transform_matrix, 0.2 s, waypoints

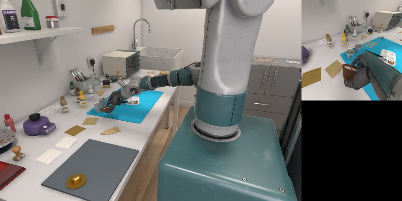R 617 -485 76, 42 39 -82, 68 -74 0, 33, tips 17 15 125, 14 79 125, 6 45 63, -10 43 56, -22 42 51. Base. Camera 40 305 554, 35 -84 -41, -92 -39 1
matrix: 0.602 0.677 0.425 0.617 0.556 -0.736 0.386 -0.485 0.574 0.004 -0.819 0.076; gripper: 0.033; thumb: 0.017 0.015 0.125; index: 0.014 0.079 0.125; middle: 0.006 0.045 0.063; ring: -0.010 0.043 0.056; little: -0.022 0.042 0.051
base: 0.000 0.000 0.000

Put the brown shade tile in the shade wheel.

matrix: 0.602 0.677 0.424 0.617 0.555 -0.736 0.387 -0.485 0.574 0.003 -0.819 0.076; gripper: 0.018; thumb: 0.017 0.025 0.124; index: 0.016 0.070 0.124; ring: -0.010 0.042 0.056
base: 0.002 -0.013 -0.001
